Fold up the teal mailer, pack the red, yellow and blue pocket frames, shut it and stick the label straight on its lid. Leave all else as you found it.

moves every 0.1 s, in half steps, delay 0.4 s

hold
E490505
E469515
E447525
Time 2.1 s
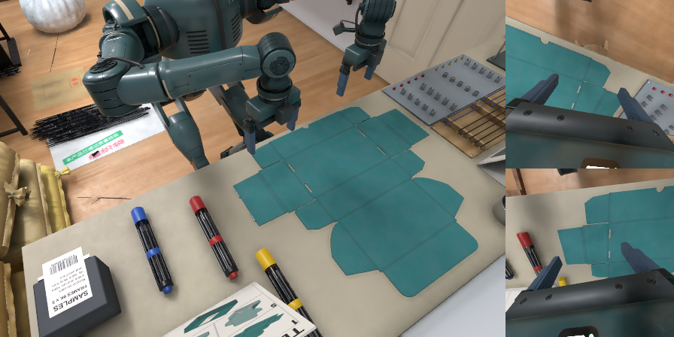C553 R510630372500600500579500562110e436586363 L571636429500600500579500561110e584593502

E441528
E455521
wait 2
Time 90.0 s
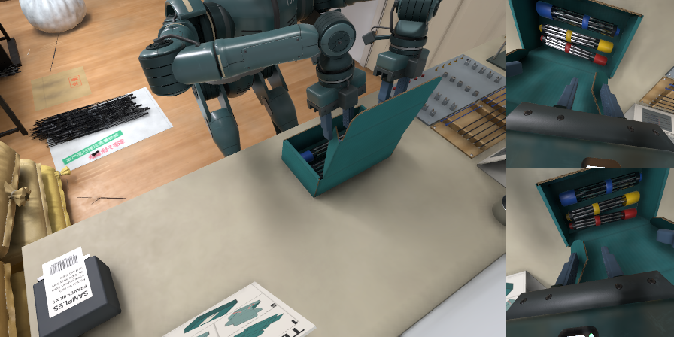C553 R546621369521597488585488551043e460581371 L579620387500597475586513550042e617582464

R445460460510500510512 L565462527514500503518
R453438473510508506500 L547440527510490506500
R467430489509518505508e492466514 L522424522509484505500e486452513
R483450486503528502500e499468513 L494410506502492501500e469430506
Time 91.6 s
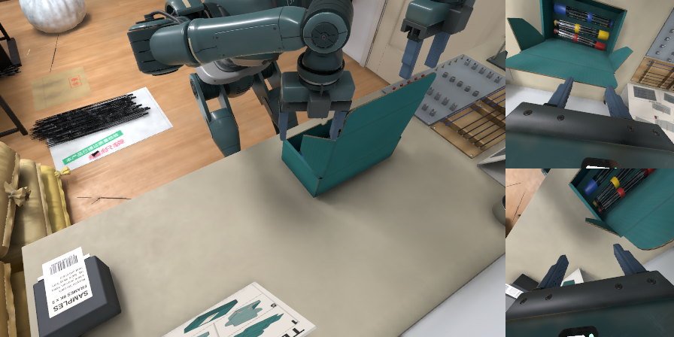C553 R526605350500600501600500499084e457572374 L578587375505599490587500550060e590560450

L509502489
L505512491
L500522500
L495522509
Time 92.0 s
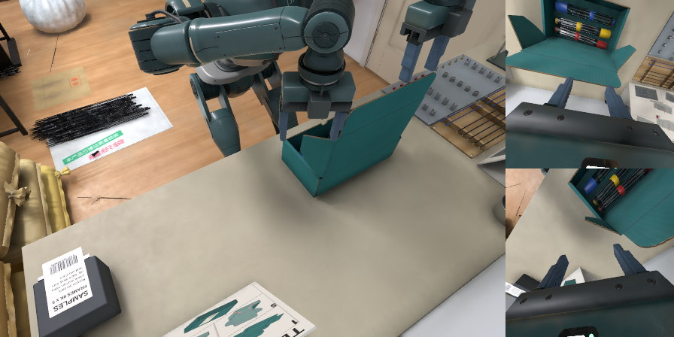C553 R526605350500600500600500499084e458572374 L578587374506599489587501550060e589560448

L490516517
L486516524500500500500
L484520528
L482526531
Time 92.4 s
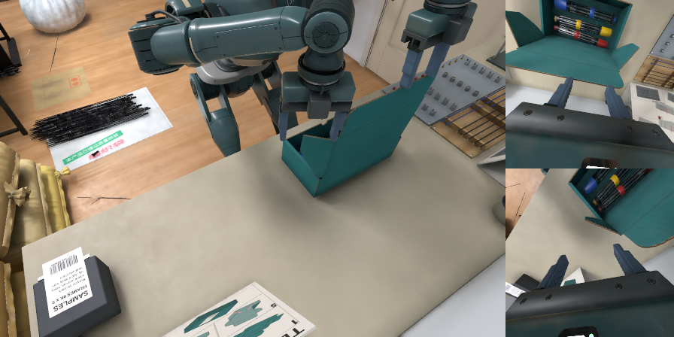C553 R526605350500600500600500499084e458572374 L578590373506599489587500550060e589562447

L482534531e526498524
L482548531
L482562531
L484578528
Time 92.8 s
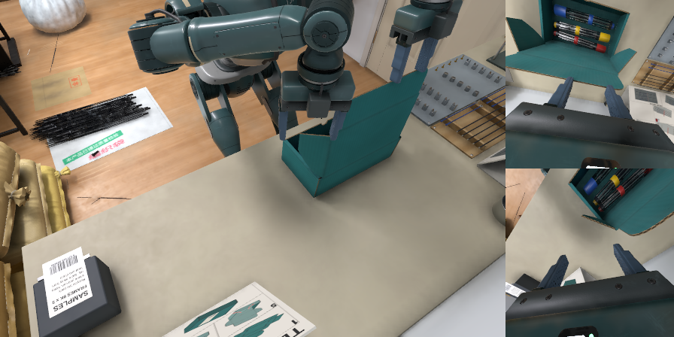C553 R525605350500600500600500499084e458571374 L575590379506599488587501550060e594561452

L487574523
L492570514
L499572502
L506564490
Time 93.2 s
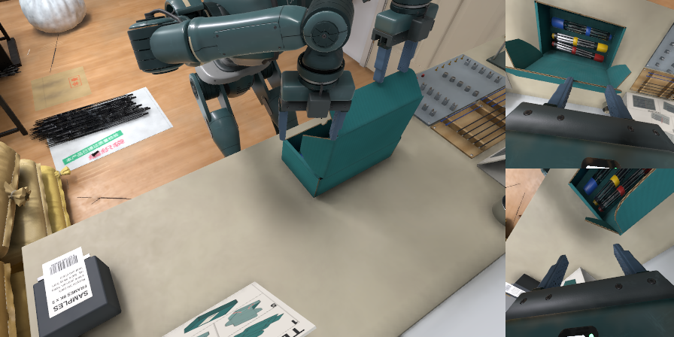C553 R526605350500600500600500499084e458571374 L571598387506599489587500550060e600560458

L508546491
L500508516502498501500e507494513
L497470546502492501504
L522452554504484505500
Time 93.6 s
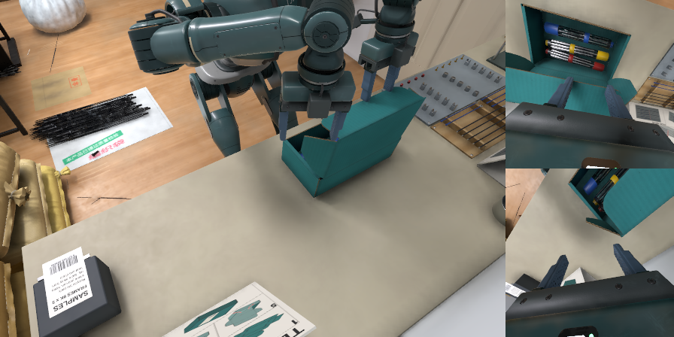C553 R526605350500600500600500499084e458571374 L570613389506599489586500550060e605566459

L554454547508478507503
L572464539508476507500
L578472533509474505504
L582482526509472505500
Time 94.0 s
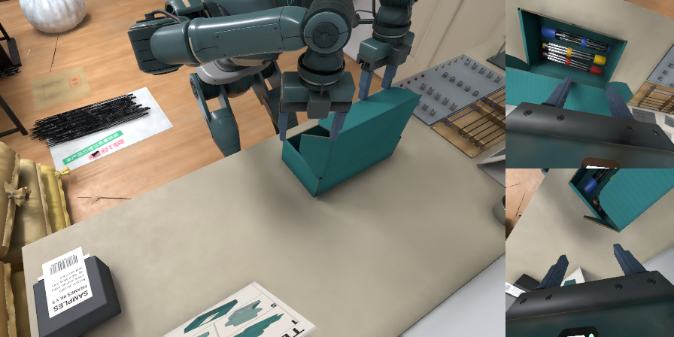C553 R526605350500600500600500499084e458571374 L570611394505599490584501554064e607565461

L584490518507472504507e515504527
L576500495503470502500
L565502470502470501506
L551506458503472499500
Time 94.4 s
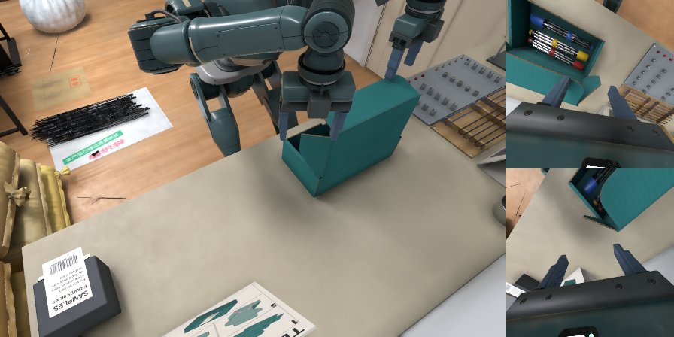C553 R526605350500600500600500499084e458571374 L586604402501600496573502569071e613565471

L540506458501476498500
L524504474498486499500
hold
L501500498500500500500
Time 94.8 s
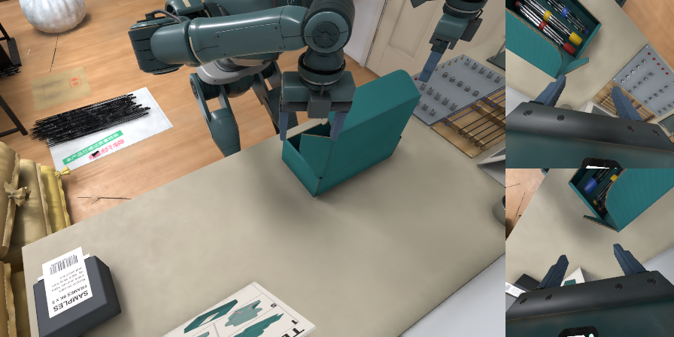C553 R526605350500600500600500499084e458571374 L602603399499600499555501583085e614567473

hold
L498500499
hold
hold
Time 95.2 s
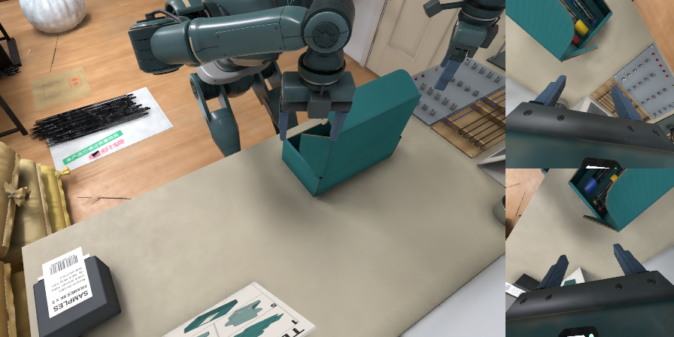C553 R526605350500600500600500499084e458571374 L606604395499600499548501588085e612568468

hold
L497498501
hold
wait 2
R535508511500512500503 L474508476500488500503
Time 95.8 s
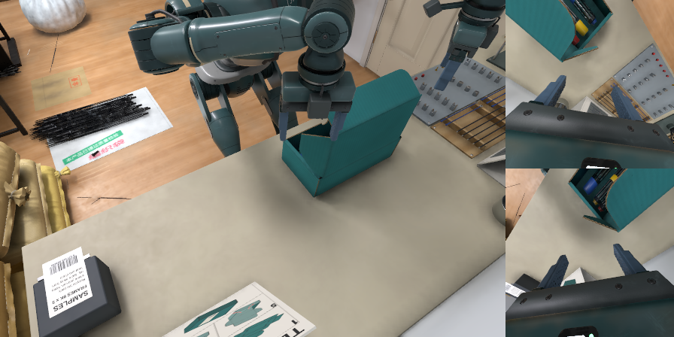C553 R526605350500600500600500499084e458571374 L606604395499600499548501588085e612567468

R565518519500524500500 L450518458500478500500
R552536518 L458536469
R522550517 L474550490e501508494
R509558517 L481556501
R506554515501502498491 L485554503500498500491
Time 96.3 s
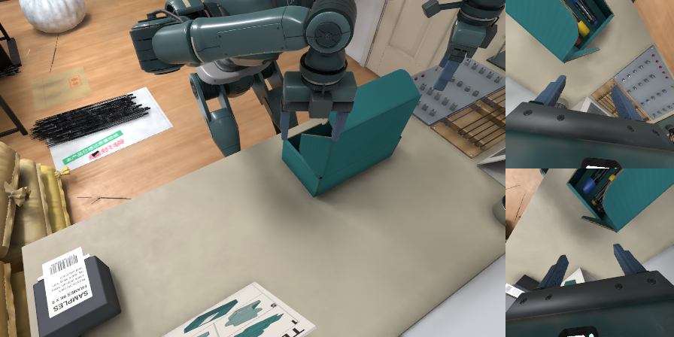C553 R529605351500600500600500495084e460571374 L603604393499600499545501590088e611567466

R507534513500510500500 L486534501500490500500
R509510512500516500487 L484510500500484500485
R510500515500520500500 L482500499500480500500
R510500515500522500493 L481502496500478500493
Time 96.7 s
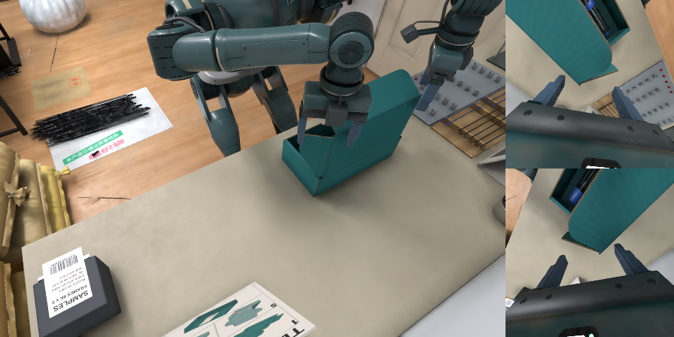C553 R536616355500600500599500489087e465575373 L596614389500600500539501592088e610569462

R515500518500526500500 L477500496500474500500
R517502523500530500500e509488508 L473500499500470500500
R504510530501520498500 L474510513500480500500
R488518534501510498500 L475520527500492500500
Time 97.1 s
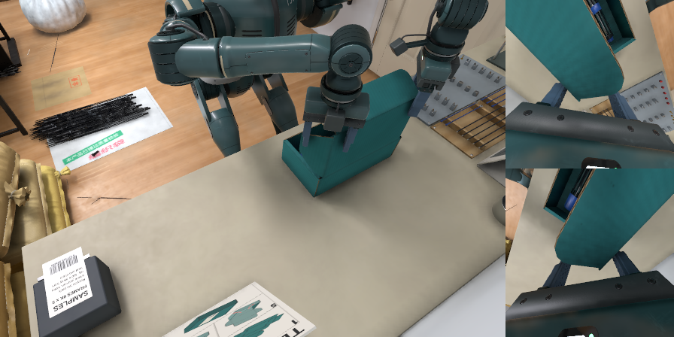C553 R538620358500600500597500478072e465576373 L592618389500600500529500596072e610570462

R481526533 L480526532
R482532531 L482530531499500502497
R485534526502498501500 L485534526e512502516
R488532521501496503500 L490534522503502499500
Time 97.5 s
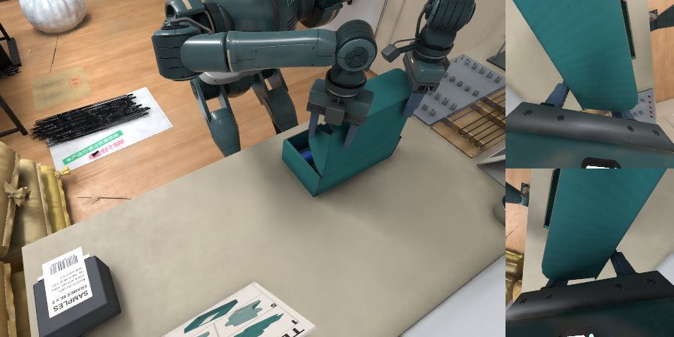C553 R540621363500600500592500460065e466575373 L587620390500600500510500599065e609569461

R489532515 L492532518503504499500
R490532513502496501500 L491532516502504501504
R490530513502494501500 L492532514503506502500
R491528511501494503503 L495530513503506499504
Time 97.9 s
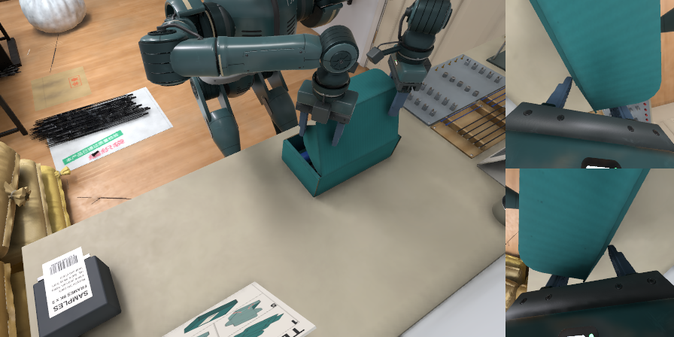C553 R536627370501600500591500459065e460576372 L583625396500600498509502600063e612569466

R491524511501492503500 L497524514503508499500
R491524508501490503500 L498524512503510499500
R495514502501490503500 L502514505503508499500
R498500495501492503504 L507500499503508499505
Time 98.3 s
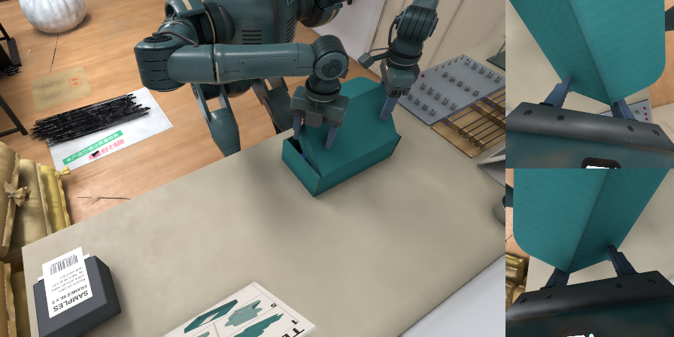C553 R534633373501600500592499462067e458579371 L581632400499600499512502599068e614571468

R501486487502492501500 L511486492503510499500
R505476480500490500500 L515476486500510500500
R509472475500490500500 L516472479500510500500
R510472474499490502506 L517466478500508500500
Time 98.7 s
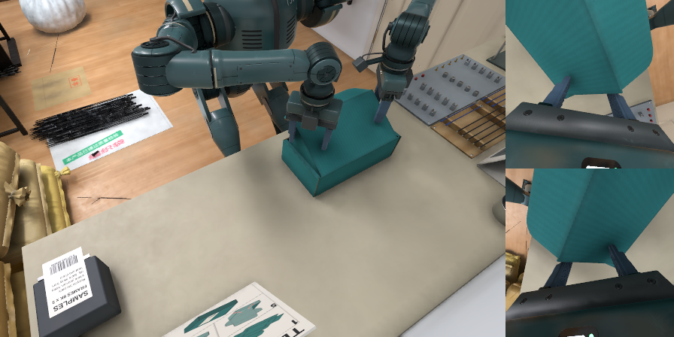C553 R532637375500600500595500468069e456581370 L581635402500600499518501598069e616573469

R509482468500482500500 L513444482
R507492463500472500505 L506418485500500500503e478468494
R506496460500466500500 L497408485503496499500e469460489
R506496457500464500504 L485414482503492499504
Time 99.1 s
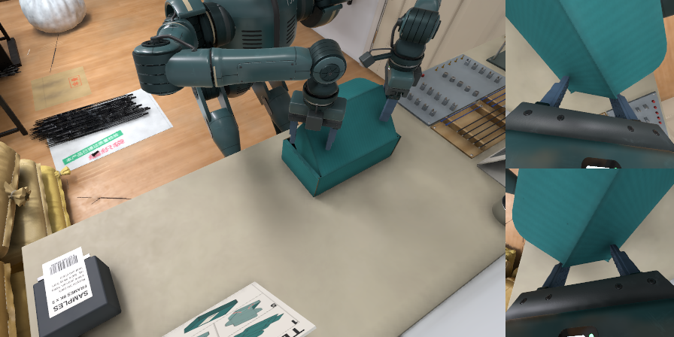C553 R533632371500600501597500474073e458580371 L584631399500600499525501597074e615572468

R506496457498464499500 L460442477506482501500
R505498459498466499504 L437476474508472502505
R504502461500466500500 L426494472510468503500
R505506464500466500505 L423496473510468503504
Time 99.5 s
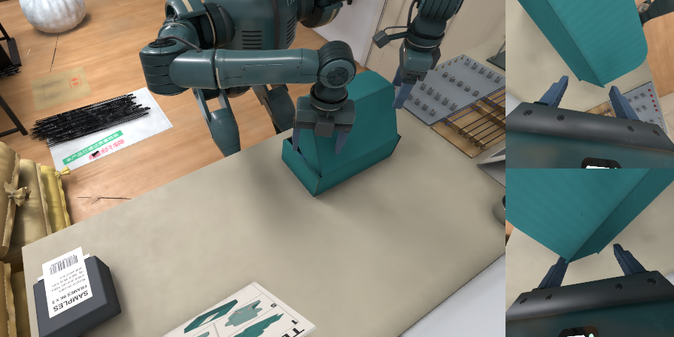C553 R535630363500600501600500493084e460581371 L585615395500600500526500597077e610567466

R503512467498466499500 L422496472510468503500e441492453
R499520469498464499504 L419498473508470502500e438492456
R498526471500464500500 L415502471505476503500e439498457
R498526471499466502504 L415506468503484502500
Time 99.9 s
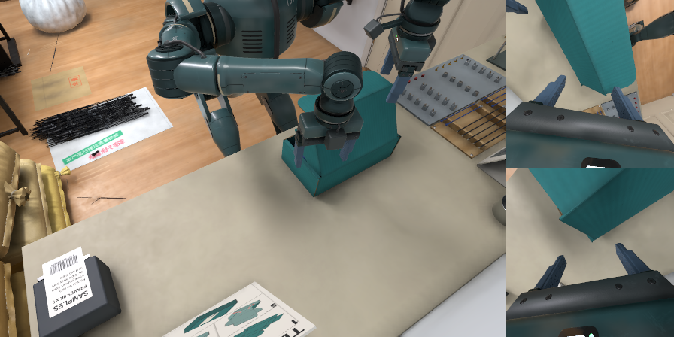C553 R536629354500600501598500520092e463582370 L573607390498600506508495600086e601563457

R499524474497468501500 L423508470
R498520478498472499500 L435508477
R500512488500484500500 L464504487
L489502496
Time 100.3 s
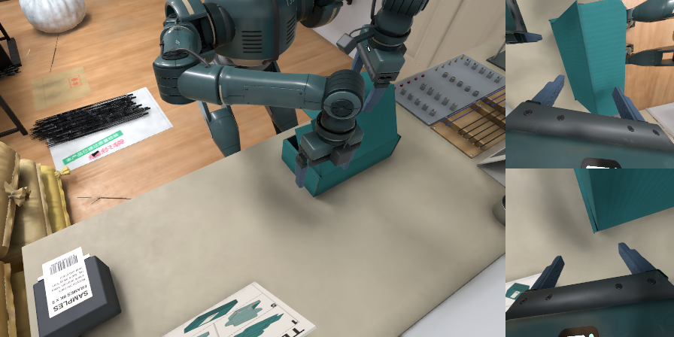C553 R537633347500600501589499546101e465586370 L555607384494599511486488598090e587561446

R500500500500500500500
hold
hold
hold
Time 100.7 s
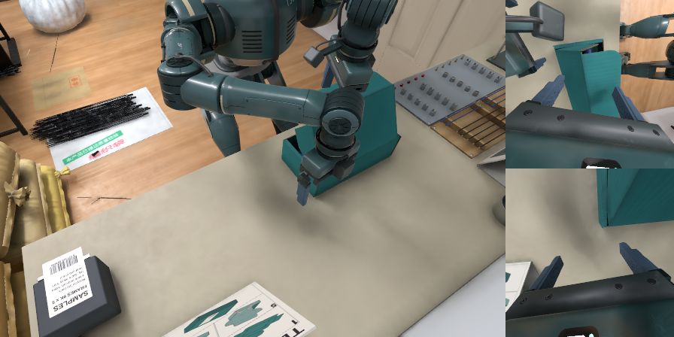C553 R536638342500600501578500562105e466588369 L541608379493599512483487598090e577563440

L503500499
hold
hold
L502500501
hold
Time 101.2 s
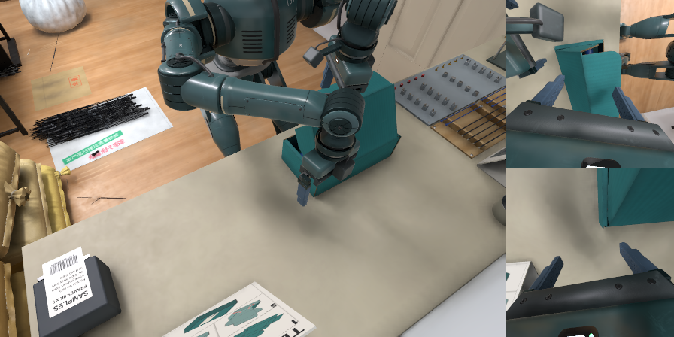C553 R536638342500600501578500562105e466588369 L541608379493599512484487598090e577563440

hold
R497544505e493512496 L496528503
R495582513 L492554509
R490572517 L485564514
R488534521 L477558524
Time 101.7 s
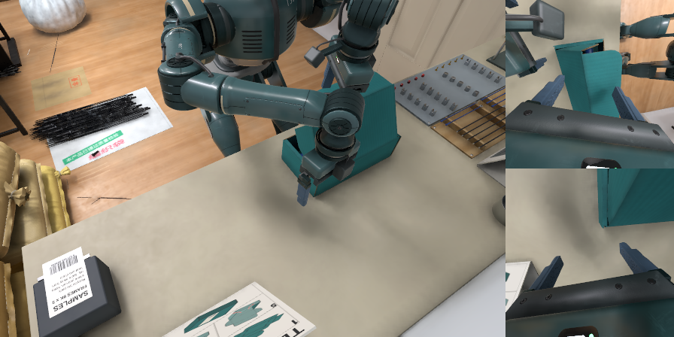C553 R536638342500600501578500562105e466588369 L542608379493599512484487598090e577563440

R492512514 L474556526
L476552523500498500497e508502502
R500502500 L486536513493498496500
L495518504486500492496
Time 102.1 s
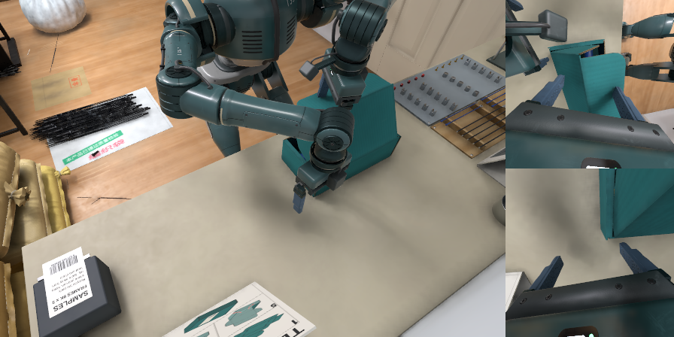C553 R535650345500600501578500562105e463593368 L540617381493599512484487598090e580566440

L501510498483500490500
L502508497481500489491
L504508493476502486500
L504510493470502483489
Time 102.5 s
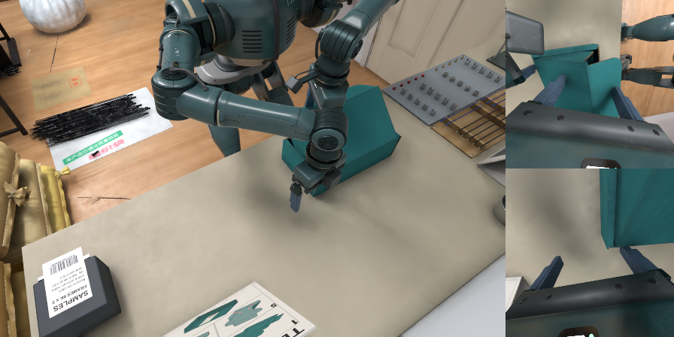C553 R534651347500600501578500562105e462593368 L535628385495599509482490598087e582566440

L506512490467500481500
L506510490469500482490
L506508490470500483500
L503508490476500486500e474472513
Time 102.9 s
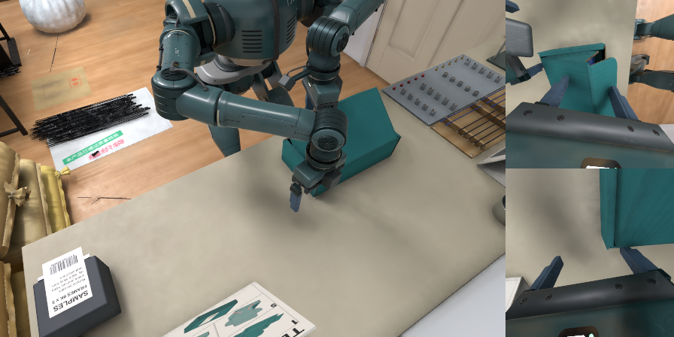C553 R534651347500600501578500562105e462593368 L536630385503600494482507598075e583561444

L501514494
L499522497498500499504
L499530502
L498530503
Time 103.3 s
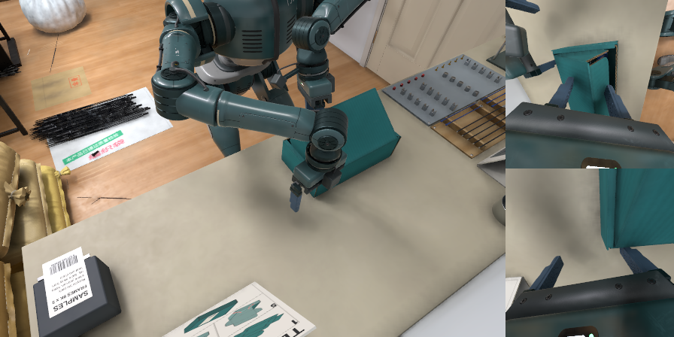C553 R534651346500600500579500562105e462593368 L537632383517594471485531594058e579555447

L501520503502500501500
L502512501
hold
hold
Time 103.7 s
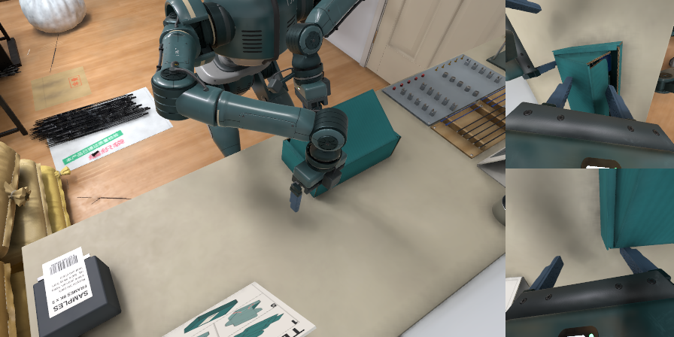C553 R534651346500600500579500562105e462593368 L537635383519592466486537592063e577553447

hold
hold
L501506503511500504505
R499496497 L497508505518500508512
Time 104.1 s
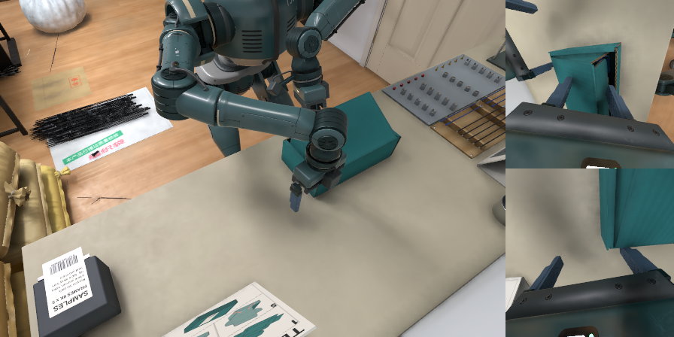C553 R534651346500600500579500562105e462593368 L536637384519592466485537592063e577554447

R495476484 L496508507522500510500
R488452468 L495506509522500510514
R471442465 L492512514525502512500
R453442469 L490518517528502516504
R437452469 L490522517526500515500
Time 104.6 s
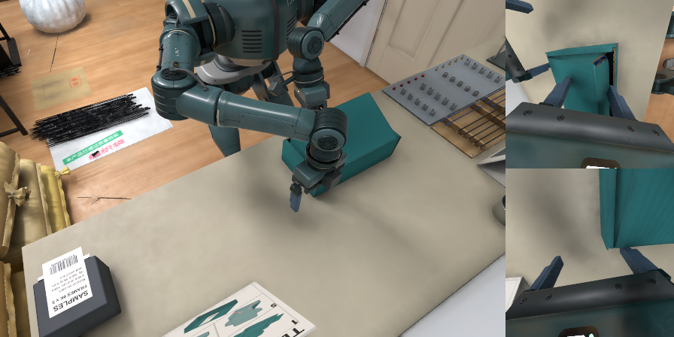C553 R534651346500600501579500562105e462593368 L536638384516594471484531594072e578556446

R429462471 L492522514521500512500
R423468473 L495522509517500507500
R424472476499502497494 L496520507511500504500
R427484482499512490500 L496520503
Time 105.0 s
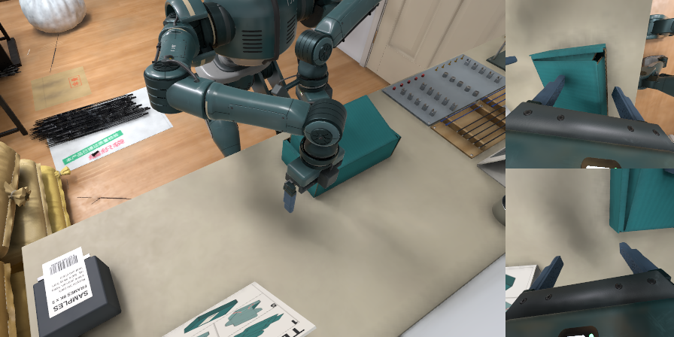C553 R528640339500600501578500562105e458589368 L535640387506599487483514598088e582562443

R431496488496522482493 L498512503503502502497
R431504491496526479500 L507478504
R431504491497528477494e406514528 L520444505503504502490
R433502492495528476500 L550442505502508501500
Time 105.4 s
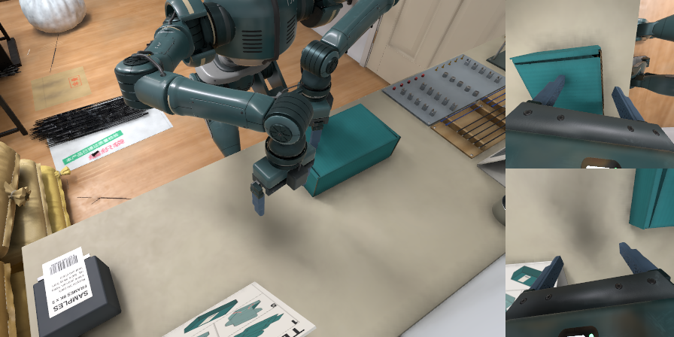C553 R512632333501600500579499562100e445587369 L534644388501600498482502598088e584567441

R433502492495526476495 L576462508501512498488e545486539
R431502491497528477500 L588476511500514500500e552494543
R431500491497528477494 L590482512500514500486
R431500491496528479500 L593484511501514498500
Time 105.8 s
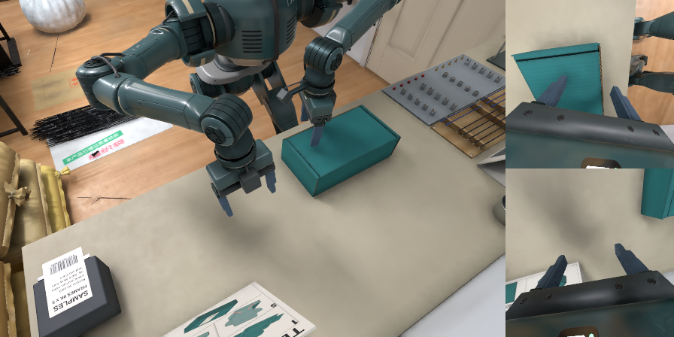C553 R496632331516599496588488546087e425590373 L536639389500600499483501599077e586566442

R431502491496526479494 L591486510501514498487
R430502490495526476500 L588486511502514501500
R430500490495528476494 L584486510500514500492
R430500490495528476500 L574488507500512500500e526504531
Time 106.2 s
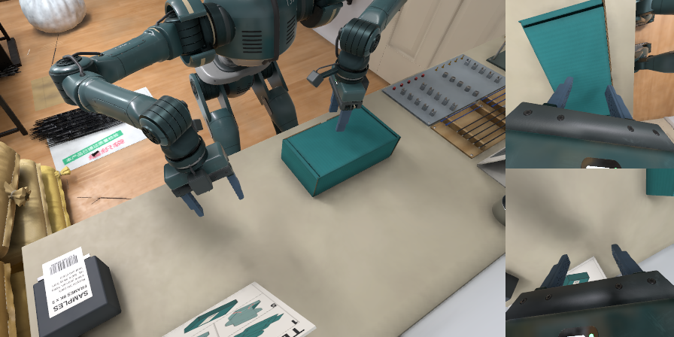C553 R481632329532594487592473527076e406595383 L554632391500600499493501600056e597564452

R430500490497526477494 L559490506501508498500
R428500489497526477500 L532494504501504498500
R428500489495528476495 L511498501
R428500489494528478500
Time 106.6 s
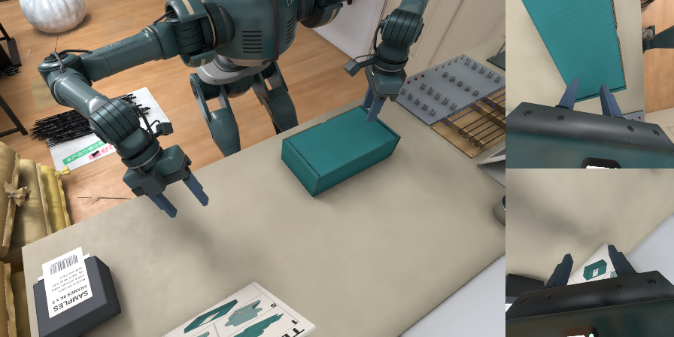C553 R466632326544587476590457509064e393601395 L573629393499600499504501600036e607567461

R428500489496528479494
R428500489497528477500e482520547
R426500488495528476494e483526550
R426500488495526476500
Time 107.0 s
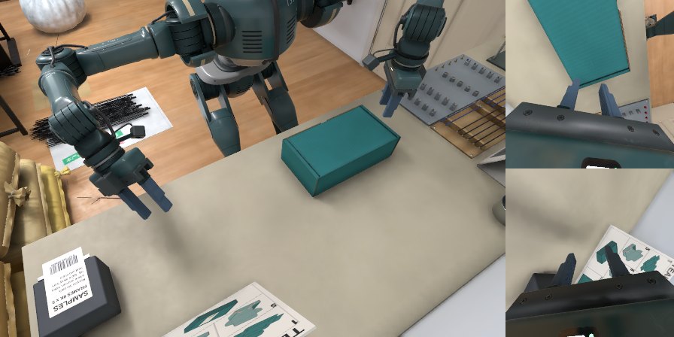C553 R450632324552577463581442493053e384605408 L582627394500600500508500600036e610567464

R427500491496526479494
R425498490494528478500
R425500490495528476495
R425500490495528476500
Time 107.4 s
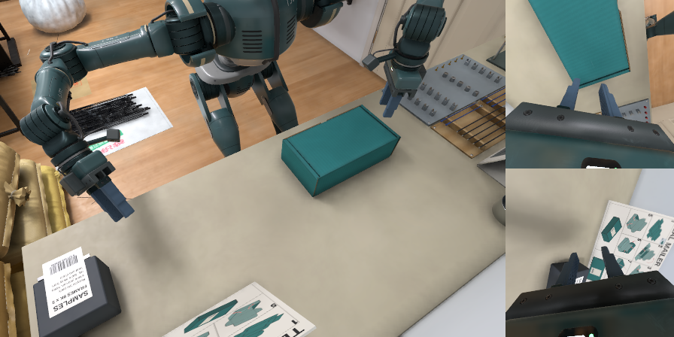C553 R434631321555566449566428479041e379609420 L581627394500600500508500600036e609567464

R425500490495528476494
R425502490496526479500
R430508490496526479500e501524519
R447526493497520485500
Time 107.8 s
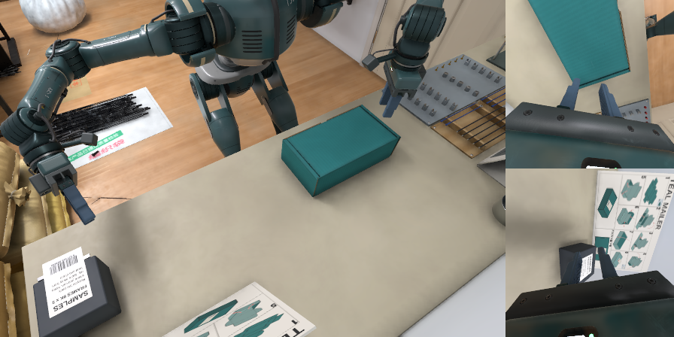C553 R418631319554554435547417470030e377612428 L581628394500600500508500600036e609567464

R470538497498510492500
R487526499499504497500
R496510500
hold
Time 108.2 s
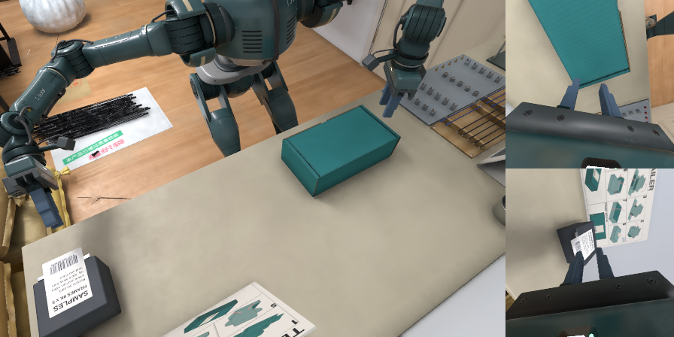C553 R401632317547543423525410465024e377616434 L581628394500600500508500600036e609567464

hold
R506516490490498494500
R512532479479498488500
R511538476476498486500
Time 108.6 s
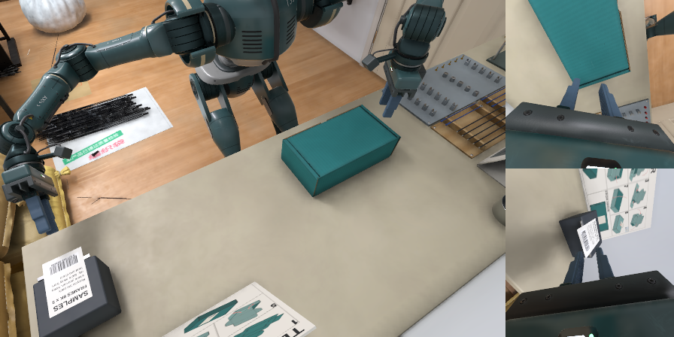C553 R397637316545541421520409465024e377619435 L581627394500600500508500600036e609567464

R513534477477496487500
R517528470481498489500e532568472
R522518464484500491500e535560467
R522508469490500494500
